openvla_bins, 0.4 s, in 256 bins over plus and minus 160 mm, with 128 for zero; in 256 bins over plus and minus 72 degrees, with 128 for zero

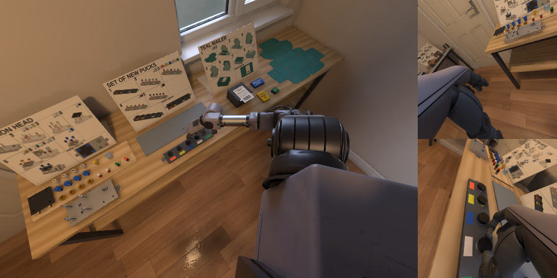R -71 -11 952, 3 44 90, -99 15 -4, 12, tips 14 27 107, 22 64 109, 5 44 64, -12 42 56, -27 39 52. L -233 591 463, 0 45 90, 97 22 -11, 96, tips 15 12 123, 26 -105 124, 5 -106 125, -16 -106 122, -40 -102 103. Base. Camera 865, 0 -45 -89

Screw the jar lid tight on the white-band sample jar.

130 128 129 127 159 191 0 128 128 128 128 128 128 128 129 128 128 129 128 128 129 127 128 128 128 128 128 128 255 128 128 128 128 128 128 128 128 128 128 128 128 128 128 128 128 128 128
